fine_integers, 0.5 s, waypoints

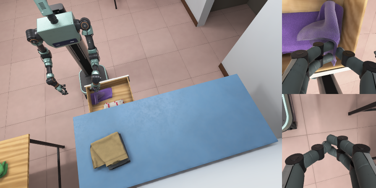R 384 -241 668, 25 23 -94, 97 -7 24, 0, tips 0 -5 144, 12 4 147, -12 3 147. L 542 132 839, -1 -30 -95, -2 -95 30, 1, tips 0 19 144, 12 1 145, -12 1 144. Base. Camera 1357 450 2301, -40 8 -91, 27 96 -4
38417,-24103,66843,22316,21329,5410,0,0,-458,14354,1151,420,14664,-1152,331,14685,54240,13226,83902,28351,-281,-75,68,0,1875,14440,1152,92,14521,-1152,103,14418,0,0,0

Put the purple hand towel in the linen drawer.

38419,-24104,66838,22314,21327,5414,0,0,-461,14355,1152,270,14636,-1152,83,14583,54153,14747,82655,28824,-293,-60,0,0,-687,13164,1151,1906,13457,-1152,1731,13476,3,2,-1
